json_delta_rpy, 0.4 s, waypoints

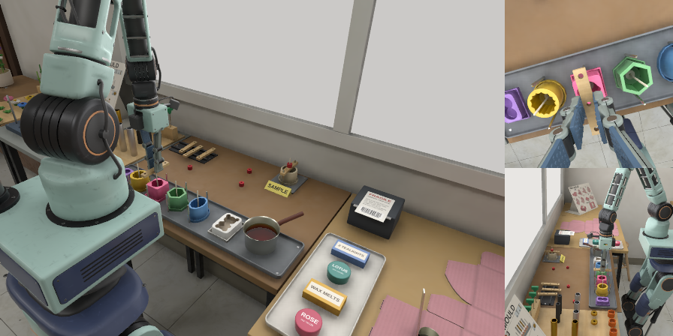R 333 191 118, 0 -1 -100, 0 -100 1, 15. Base. Camera -229 -519 634, 72 47 -52, 56 -83 3

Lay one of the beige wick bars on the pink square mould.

{"arm": {"position": {"x": -0.4, "y": -0.8, "z": -8.7}, "grip": 0.06}, "base": {"forward": 0.0, "left": -0.1, "turn_left": 0.0}}
